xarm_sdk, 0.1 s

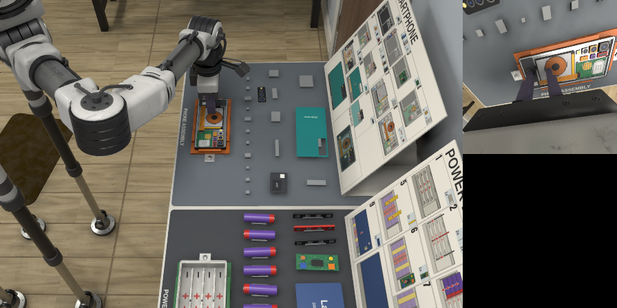R 622 37 28, 0 -1 -100, -2 -100 1, 25. Base. Camera 705 -830 936, -3 61 -79, 100 0 -4
arm.set_servo_cartesian([622.1, 36.7, 28.0, 179.7, 0.0, -1.4])
arm.set_gripper_position(194)
base.move(0.0, 0.0, 0.0)

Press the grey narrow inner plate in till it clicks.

arm.set_servo_cartesian([622.4, 36.9, 21.0, 179.6, 0.0, -1.4])
arm.set_gripper_position(195)
base.move(0.0, 0.1, 0.0)
